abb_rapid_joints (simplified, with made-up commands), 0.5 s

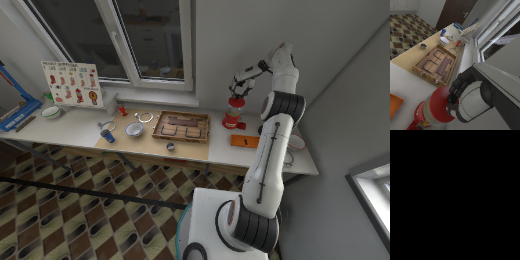R joints 14 52 41 0 113 -136, 747 -42 1061, 1 0 -100, 10 100 0, 26, tips 22 41 176, 34 90 178, 9 86 178, -14 57 94, -31 56 85. Torso joints 529. Base. Camera 18 164 1589, 61 7 -79, 11 -99 0
MoveAbsJ [14.3,51.8,41.4,-0.4,112.9,-136.2], v10, fine, tool0;
g_MoveTo 26.4;
Set_thumb [21.7,40.5,176.5];
Set_index [34.0,90.1,178.0];
Set_middle [8.8,86.4,178.0];
Set_ring [-14.0,57.0,93.8];
Set_little [-30.5,55.5,84.8];
Set_torso [529.2];
Set_base [0.0,0.0,0.0];

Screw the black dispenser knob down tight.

MoveAbsJ [14.9,39.2,62.8,12.7,86.7,-113.0], v200, fine, tool0;
g_MoveTo 7.9;
Set_thumb [22.2,51.1,174.4];
Set_index [32.5,83.4,176.9];
Set_middle [8.8,83.4,176.1];
Set_ring [-13.9,57.0,86.9];
Set_little [-29.0,57.1,78.6];
Set_base [-0.1,-0.2,0.0];
